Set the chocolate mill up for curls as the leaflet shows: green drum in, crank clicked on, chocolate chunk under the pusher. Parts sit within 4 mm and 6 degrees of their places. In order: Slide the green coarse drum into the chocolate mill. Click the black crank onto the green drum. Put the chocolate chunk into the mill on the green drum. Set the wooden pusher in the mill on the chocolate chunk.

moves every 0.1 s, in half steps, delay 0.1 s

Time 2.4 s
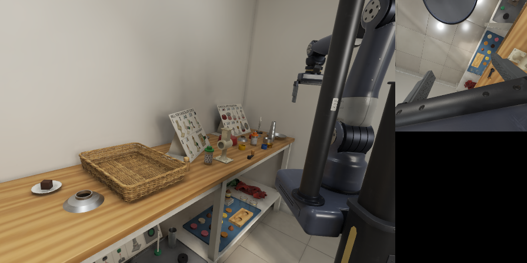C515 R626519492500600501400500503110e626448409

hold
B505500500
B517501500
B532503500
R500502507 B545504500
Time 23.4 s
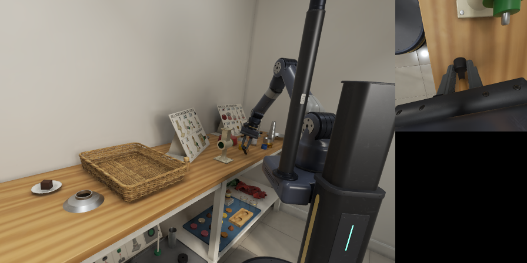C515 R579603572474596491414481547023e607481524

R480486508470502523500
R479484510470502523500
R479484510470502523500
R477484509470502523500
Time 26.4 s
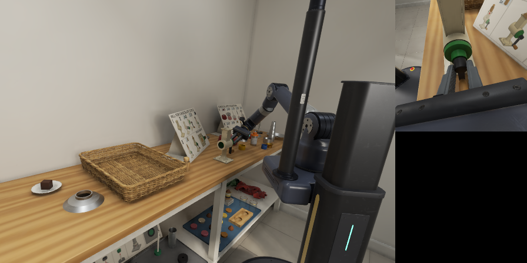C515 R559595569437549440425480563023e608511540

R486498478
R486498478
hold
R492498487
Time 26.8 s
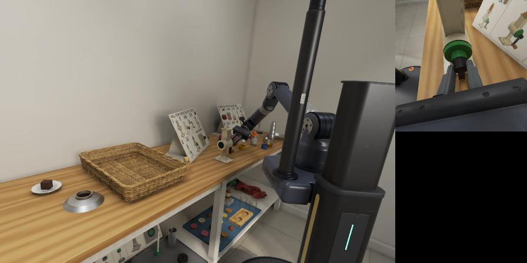C515 R558595568436550442426480564023e608509540

R499498494
R504498501
R509498508
R510500510
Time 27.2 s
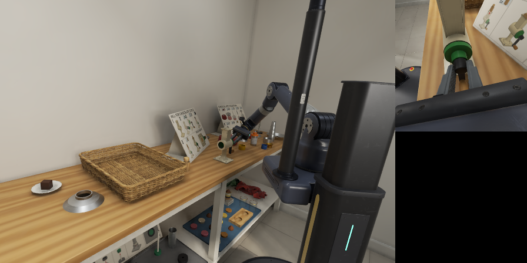C515 R558595568437549441425480563023e608511540

hold
hold
hold
hold
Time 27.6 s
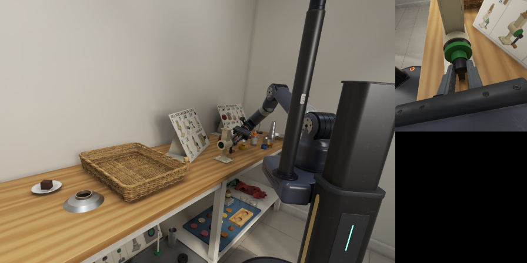C515 R560595570437549440425480563023e609512541

hold
hold
R503496499
hold
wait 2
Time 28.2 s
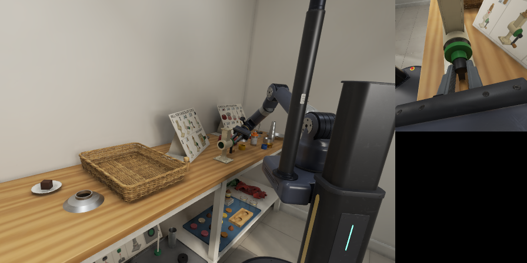C515 R560595570437549440425480563023e609512541

R497498493
R494498488
R494498488
R496498492500500500514
R499498494
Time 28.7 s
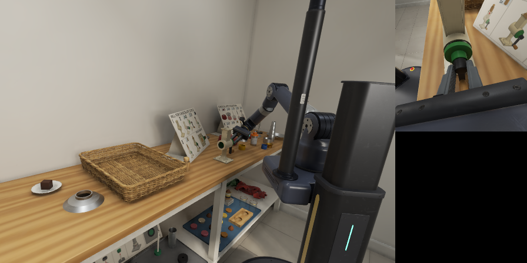C515 R559595568437549440425480563023e608511540

hold
R501498498
hold
hold
hold
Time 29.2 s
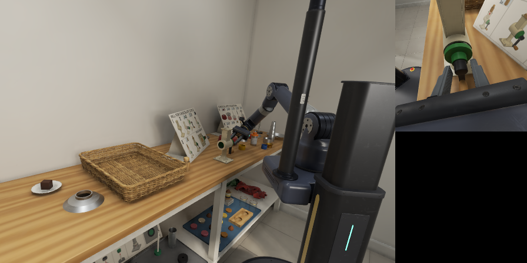C515 R558595568437549440425480563037e608511540

R512488508502500501509
R522474520503500502500
R521450529512496508500
R508428530521490515500
R486416520527486517500
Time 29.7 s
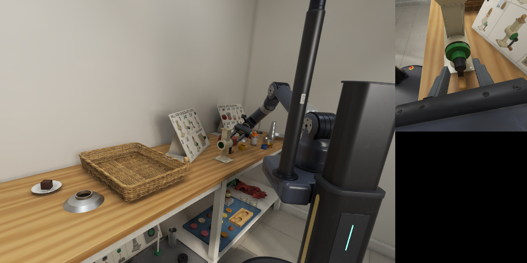C515 R561589572436550441425476561046e610509540

R465414505527486517500
R445418491529486518500
R436428483529486518500
R429438476529486518500
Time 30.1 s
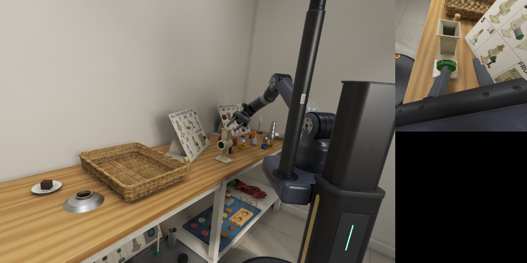C515 R554571574435553445424454546046e608498535

R424444469530486516500
R420452464530486516500
R422460461529486515500
R425470461527486514500
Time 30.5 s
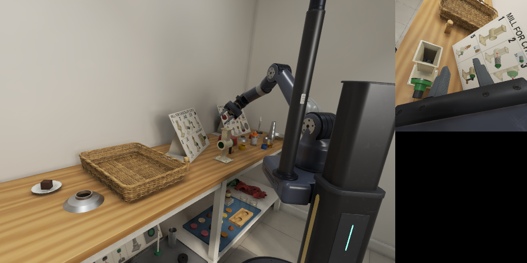C515 R537559568434557451426437525046e600487526

R430474461525486513500
R442480467519490511500
R458486476516492509500
R480492486
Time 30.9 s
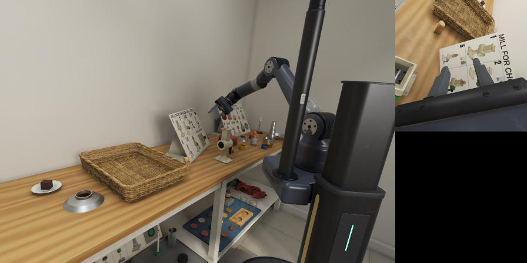C515 R522554560434560455431428506046e594481519

hold
R501498498
hold
hold
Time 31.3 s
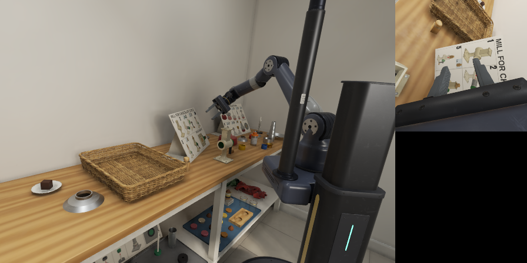C515 R519553559433560456433426501046e593480517

hold
B498502500
B494507500
B487515500
B480524500
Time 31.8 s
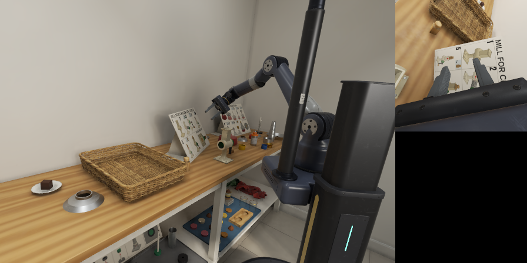C515 R517553557433560456433426501046e591480516

R499498494 B474531500
B469538500
B464543499
B461547499
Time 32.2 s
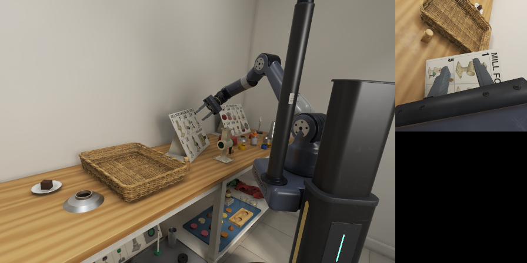C515 R502553546433560456433426501046e578480506

B459549500
B457551500
B457551500
B459549500
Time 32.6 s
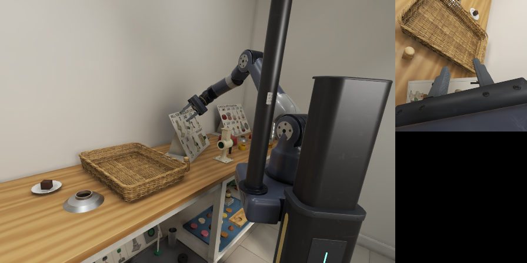C515 R479553528433560456432426501046e556480489

B460548499
B463544499
B467538500
B473532500
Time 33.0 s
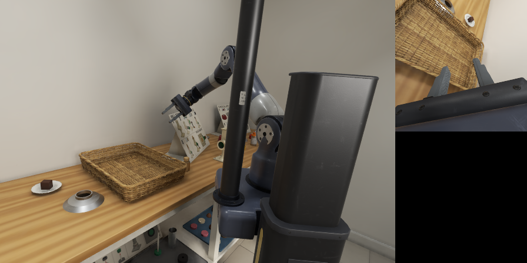C515 R459553512433560456432426502046e535480472

B479526500
B486517500
B492509500
hold
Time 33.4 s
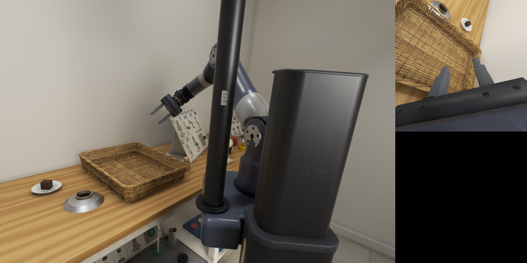C515 R449553504433560456432426502046e523480463

hold
hold
hold
hold
